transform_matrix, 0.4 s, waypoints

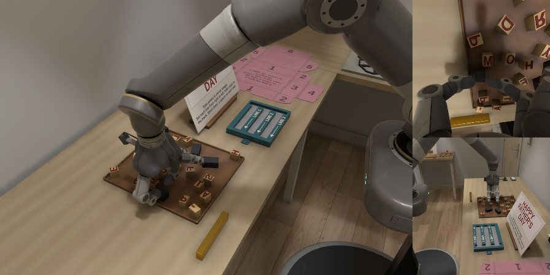R 616 179 32, -2 -9 -100, -24 -97 9, 23, tips 0 -24 158, 30 124 157, 0 22 160, -30 124 157. Camera 294 713 697, 28 -73 -63, -93 -36 0
matrix: 0.971 -0.237 -0.021 0.616 -0.238 -0.967 -0.088 0.179 0.001 0.090 -0.996 0.032; gripper: 0.023; thumb: 0.000 -0.024 0.158; index: 0.030 0.124 0.157; middle: 0.000 0.022 0.160; ring: -0.030 0.124 0.157

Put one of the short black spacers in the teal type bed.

matrix: 0.971 -0.238 -0.019 0.620 -0.239 -0.967 -0.085 0.180 0.002 0.087 -0.996 0.021; gripper: 0.015; thumb: 0.000 -0.020 0.158; middle: 0.000 0.017 0.160
